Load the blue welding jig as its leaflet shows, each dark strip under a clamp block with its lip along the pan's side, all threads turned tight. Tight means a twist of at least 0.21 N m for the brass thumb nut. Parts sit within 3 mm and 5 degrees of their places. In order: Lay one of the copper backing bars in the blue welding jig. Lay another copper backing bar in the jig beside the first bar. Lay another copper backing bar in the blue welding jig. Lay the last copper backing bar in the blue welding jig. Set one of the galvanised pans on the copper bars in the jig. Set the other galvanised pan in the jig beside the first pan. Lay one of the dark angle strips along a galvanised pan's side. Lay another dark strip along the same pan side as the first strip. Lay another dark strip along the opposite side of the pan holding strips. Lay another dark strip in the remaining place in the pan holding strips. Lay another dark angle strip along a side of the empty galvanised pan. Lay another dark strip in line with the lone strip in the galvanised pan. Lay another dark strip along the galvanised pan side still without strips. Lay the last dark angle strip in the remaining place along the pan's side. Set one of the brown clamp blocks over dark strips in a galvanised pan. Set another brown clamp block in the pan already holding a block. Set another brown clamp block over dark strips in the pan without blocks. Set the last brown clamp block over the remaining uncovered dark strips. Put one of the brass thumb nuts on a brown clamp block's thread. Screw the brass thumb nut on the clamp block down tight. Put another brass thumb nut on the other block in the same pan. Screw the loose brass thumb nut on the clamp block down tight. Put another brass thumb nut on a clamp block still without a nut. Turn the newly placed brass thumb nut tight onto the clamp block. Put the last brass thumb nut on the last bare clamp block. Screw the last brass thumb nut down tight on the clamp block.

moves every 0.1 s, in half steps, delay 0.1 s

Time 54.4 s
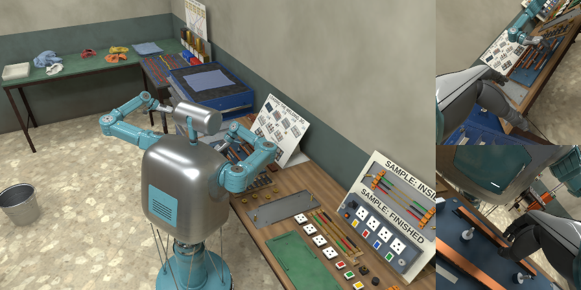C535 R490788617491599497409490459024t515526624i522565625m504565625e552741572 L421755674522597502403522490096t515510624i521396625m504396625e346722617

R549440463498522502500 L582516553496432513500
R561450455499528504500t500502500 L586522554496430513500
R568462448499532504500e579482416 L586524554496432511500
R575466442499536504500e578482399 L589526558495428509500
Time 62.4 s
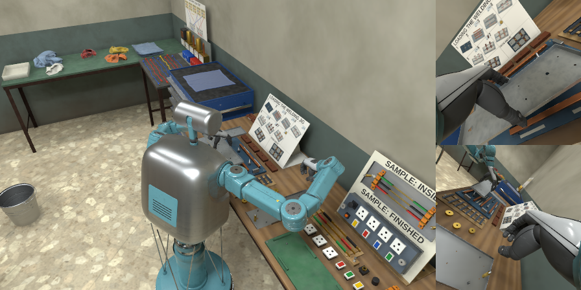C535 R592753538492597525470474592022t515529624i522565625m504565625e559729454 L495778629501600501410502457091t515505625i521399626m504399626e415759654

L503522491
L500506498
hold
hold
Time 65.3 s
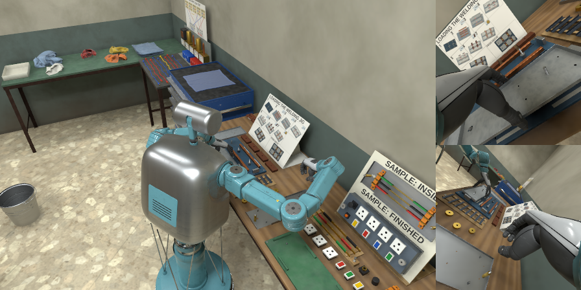C535 R592753538492597525470474592022t515529624i522565625m504565625e559729454 L495791627506600495409504459096t515510624i521397625m504395625e406765651

hold
hold
hold
hold
Li499501500
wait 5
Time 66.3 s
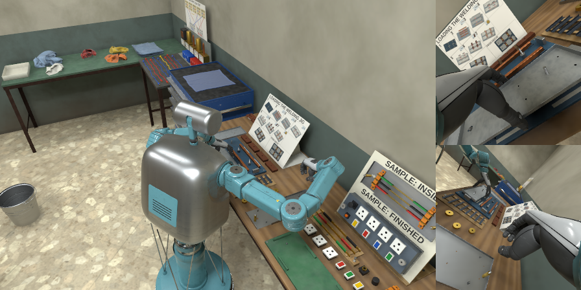C535 R592753538492597525470474592022t515529624i522565625m504565625e559729454 L495791627506600495409504459096t515510624i521397625m504395625e406765651

Li500501500
hold
Li501501500
hold
Li501502500
Li500504501
Li500506502
Li499507502
Li499508502
Li499508501
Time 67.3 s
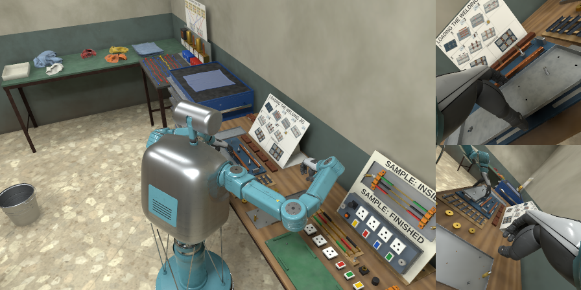C535 R592753538492597525470474592022t515529624i522565625m504565625e559729454 L495791627507600495409504459096t515511623i521401626m504395625e407765651

Li500509501
Lt500498501i500509502
Li500512503
Lt501497501i499513503
Li499511502
hold
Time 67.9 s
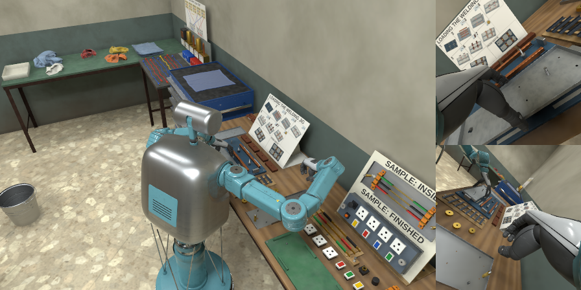C535 R592753538492597525470474592022t515529624i522565625m504565625e559729454 L495791627507600495409504459096t515511623i521402627m504395625e407765651

L496498499498500502500t500496501
L496480501498498502500i500510501
L498460513500492502500t500496501
L498454549501466504500
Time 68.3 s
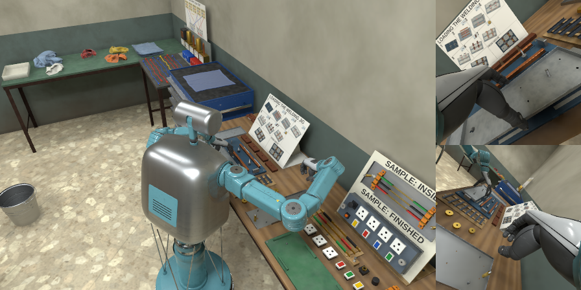C535 R592753538492597525470474592022t515529624i522565625m504565625e559729454 L495787628506600495410503456090t515508624i520410627m504395625e408763652

L501460591499438508500t500502499i500493499m500499500
L504472617497422509500t500504499i501485498
L503480627495416509500i501485497
L504488629495412509500e542468511
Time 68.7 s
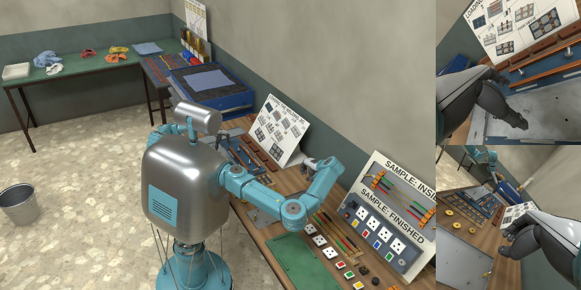C535 R592753538492597525470474592022t515529624i522565625m504565625e559729454 L495780650503600495443497418096t515511623i521398625m504394626e415759654

L504496629495410509500t500501500i500496499e541446515
L502504632495412507500e543446513
L502512632495414505500e551466503
L501524624494418503500e562484494
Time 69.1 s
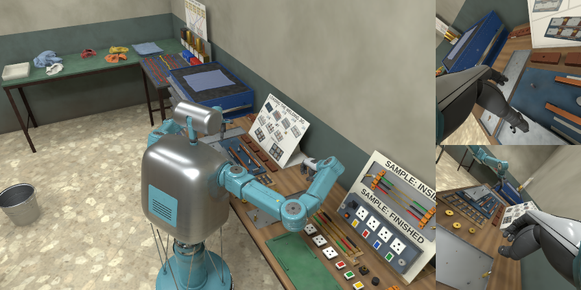C535 R592753538492597525470474592022t515529624i522565625m504565625e559729454 L495781677502600490503490401096t515512623i521395624m504394625e425750656

L502530609494426503500e563490487
L500536569498452500500
L499540531500480500500
L500528510502494500500
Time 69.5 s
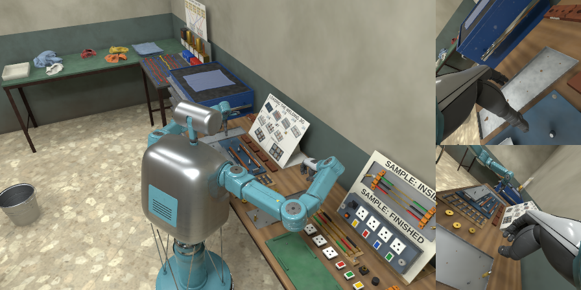C535 R592753538492597525470474592022t515529624i522565625m504565625e559729454 L495788692505599488539487409096t515512623i521395624m504394625e434749654

hold
L500502500
hold
hold
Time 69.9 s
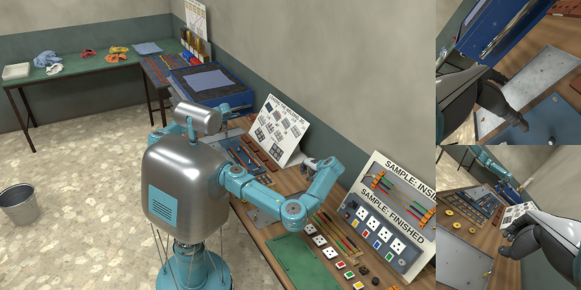C535 R592753538492597525470474592022t515529624i522565625m504565625e559729454 L495789693505599489539488409096t515512623i521395624m504394625e434750654

L500516500
L500530502
L500532502
L499524504
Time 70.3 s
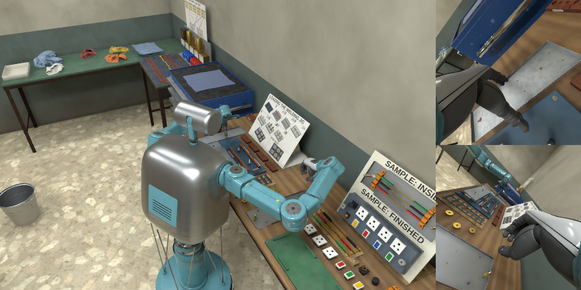C535 R592753538492597525470474592022t515529624i522565625m504565625e559729454 L495794693505599489539488409096t515512623i521395624m504394625e433752653

L496514511
L491506520
L493502517
L494500511
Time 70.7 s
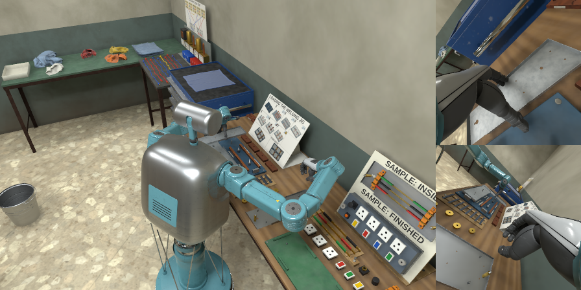C535 R592753538492597525470474592022t515529624i522565625m504565625e559729454 L494795696505599489539488409096t515512623i521395624m504396626e433753653

L499490504502500500500m500497499
L500478502504500501500m500496499
L497482507507500503500
L494496513511500506500m500499500
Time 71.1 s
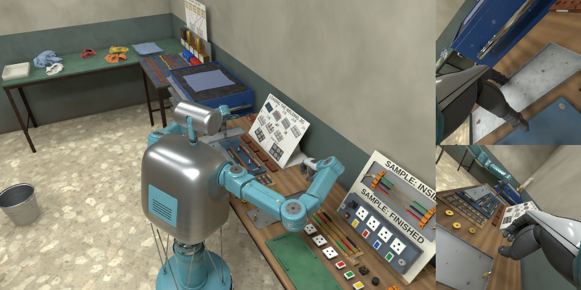C535 R592753538492597525470474592022t515529624i522565625m504565625e559729454 L494792697504600492539491409096t515512623i521395624m504393625e433751654

L493508517515500507500m500501501
L493514517515500506500
L496520511511500504500m500501500
L497524505
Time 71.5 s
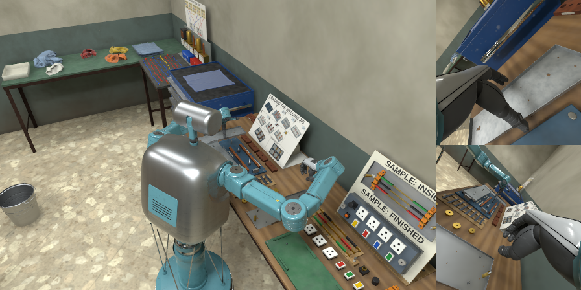C535 R592753538492597525470474592022t515529624i522565625m504565625e559729454 L492795700499600502540502408096t515512623i521395624m504394626e433753653

L500524500
L500516500
L502508500
hold
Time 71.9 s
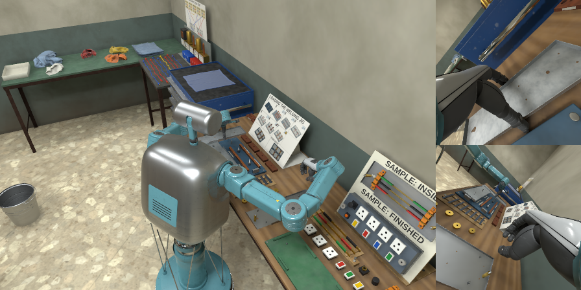C535 R592753538492597525470474592022t515529624i522565625m504565625e559729454 L492798700499600502540503408096t515512623i521395624m504394625e433754653

L500506500
Lt501500500
Lm501500501
Lt500495501i500505501m501506500
L500502500t500491501
Lt500490501i500504500
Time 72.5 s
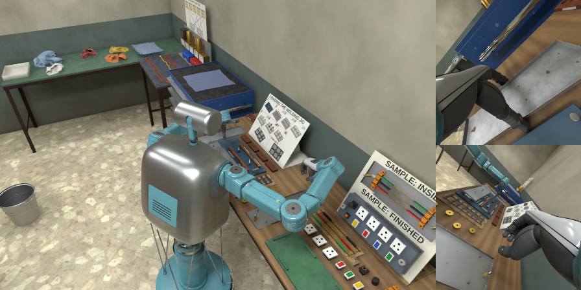C535 R592753538492597525470474592022t515529624i522565625m504565625e559729454 L492798701499600503540503408096t515510623i521399626m504397625e433754653

Lt500496501i500497499m500506500
Lm500506501
Lm500506500
Lt500488503i500502501m500503501
Lt501475503i500510502m500506501
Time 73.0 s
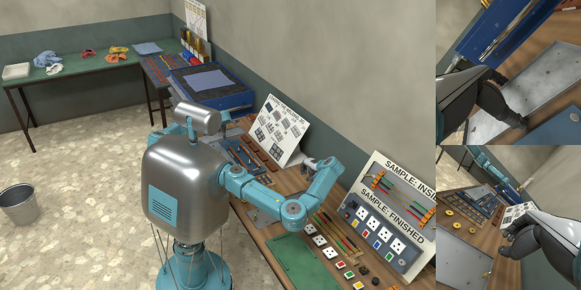C535 R592753538492597525470474592022t515529624i522565625m504565625e559729454 L492798701499600502540503408095t515509623i521399626m504401625e433754653

Lt501463501i499518503m500511500
Lt501462500i499520503m500514500
L500502500
L500496500
L500474500t501465500e497482505
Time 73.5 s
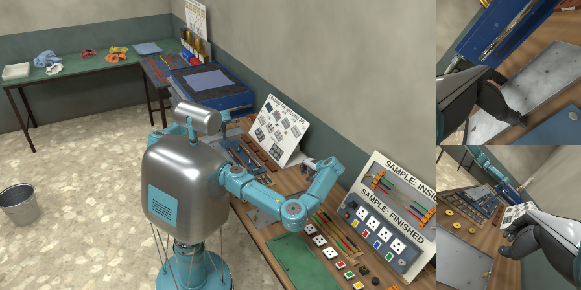C535 R592753538492597525470474592022t515529624i522565625m504565625e559729454 L492798700499600502540502408091t515505624i521399626m504400625e433754653

L500448500500502500500i500521503e497470509
L503418493500506500500e498460511
L509402480500514500500
L526410451500536500500
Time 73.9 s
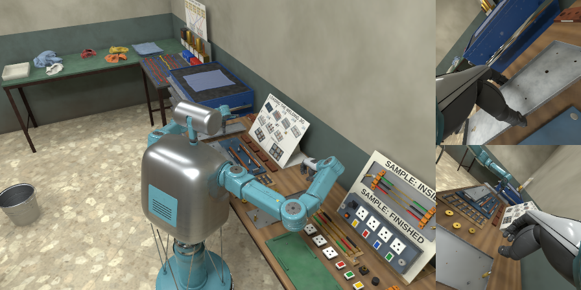C535 R592753538492597525470474592022t515529624i522565625m504565625e559728454 L493783699499600502535502406091t515505624i521399626m504400625e432747655

L543434418500560500500
L553460394498576500500
L555476385498584500500e485498505
L559488380500588500500e490500502
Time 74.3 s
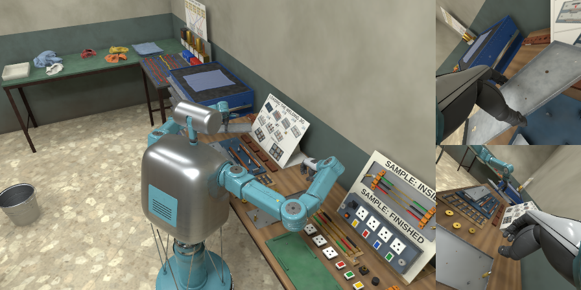C535 R592753538492597525470474592022t515529624i522565625m504565625e559729454 L503773679500600502485502401091t515505624i521399626m504400625e429745656

L559496380500588500500e498504500
L561506380498588500500e508510497
L559514382498586500500e513514494
L558520387498582498500e519518491
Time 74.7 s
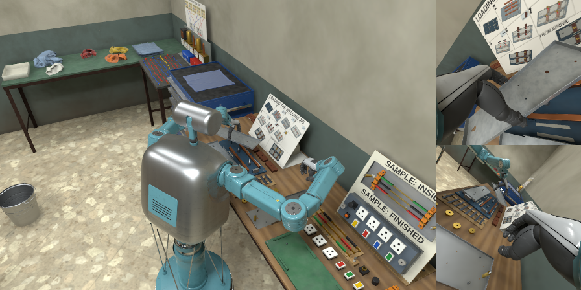C535 R592753538492597525470474592022t515529624i522565625m504565625e559728454 L516774654501600502429502429091t515505624i521399626m504400625e430747656

L552526398498574498500e521520490
L533536433498550498500e513522492
L517538469498524498500
L505524491
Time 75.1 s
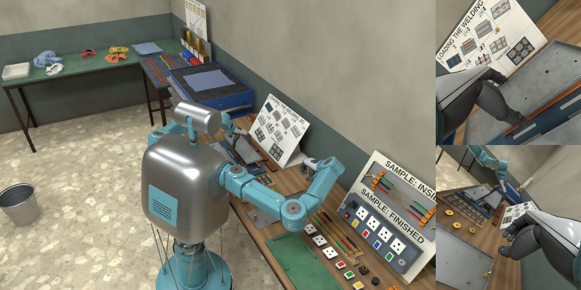C535 R592753538492597525470474592022t515529624i522565625m504565625e559729454 L523781639502600501408502460091t515505624i521399626m504400625e433751654

L502508498500502500500
L500500500500500500500
hold
L500498500
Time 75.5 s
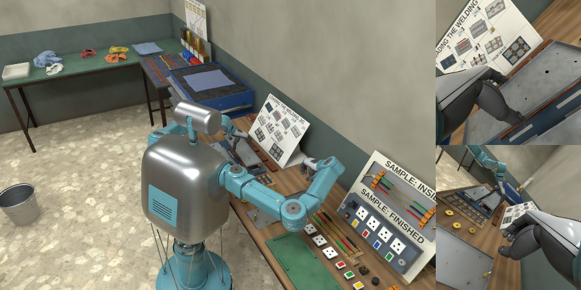C535 R592753538492597525470474592022t515529624i522565625m504565625e559729454 L523782639502600501408502461091t515505624i521399626m504400625e433752654

L500502500500498500500
L502508500500496500500
L502514500500496500500
L500516500
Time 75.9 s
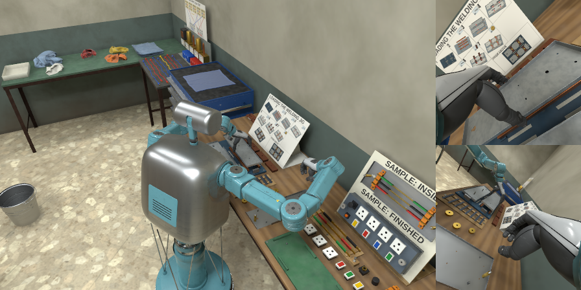C535 R592753538492597525470474592022t515529624i522565625m504565625e559729454 L523784639502600501409502459091t515505624i521399626m504400625e433753653

L500512500
hold
Lt500466500m500515500
hold
hold
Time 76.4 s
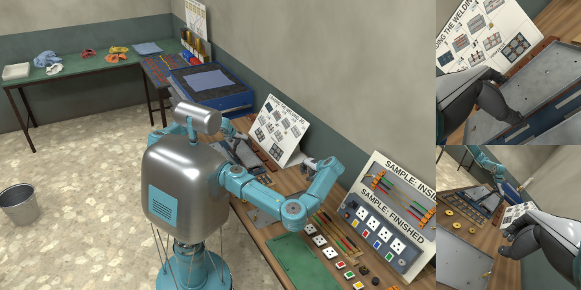C535 R592753538492597525470474592022t515529624i522565625m504565625e559729454 L523786639502600501409502458091t515505624i521399626m504400625e433754653

L500510498
L500522498
L498526500
L498518502
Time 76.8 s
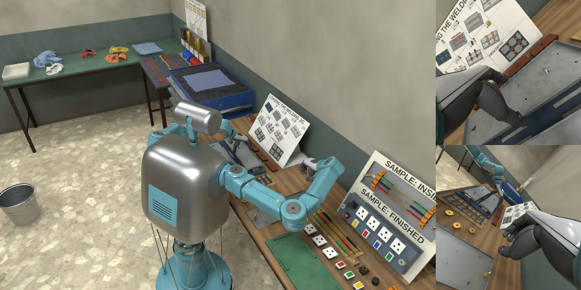C535 R592753538492597525470474592022t515529624i522565625m504565625e559729454 L523790639502600501409502459091t515505624i521399626m504400625e432756653

L500508500
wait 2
L500502500t500483502i499510502m500507500
Lt500499500i500501500m500500501
Lt500501500i500499500m500499500
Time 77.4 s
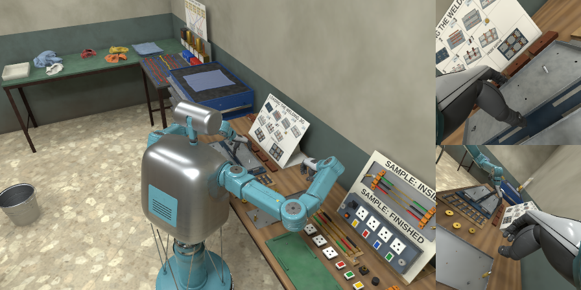C535 R592753538492597525470474592022t515529624i522565625m504565625e559729454 L523791639502600501409502459093t515506624i521399626m504399625e432756652

Lt500501500i500499500m500499500
Lt500501501i500499500m500498500
Lt500501500i500499500m500497500
Lt500504499i500498499m500496500
Lt501504499i500498499
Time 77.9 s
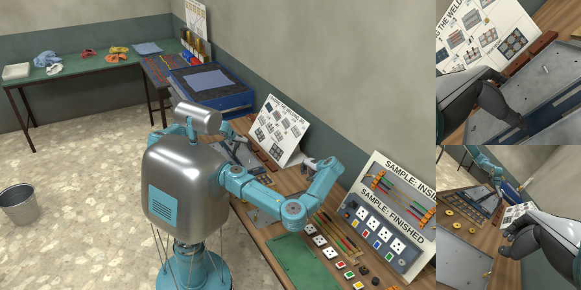C535 R592753538492597525470474592022t515529624i522565625m504565625e559729454 L523791639502600501409502458096t514510623i521396625m504395625e432756652

Lt501503499i500497499
hold
Li500496499
Li500499499
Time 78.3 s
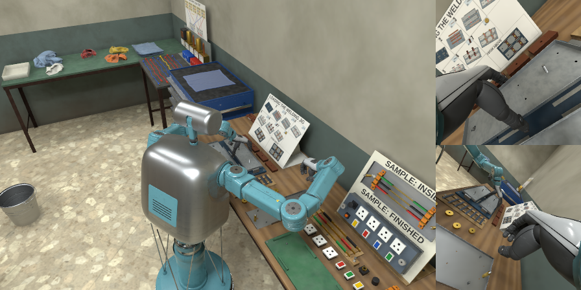C535 R592753538492597525470474592022t515529624i522565625m504565625e559729454 L523791639502600501409502459096t515513623i521394624m504394625e432756652

hold
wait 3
Li500497499
hold
Li500496498
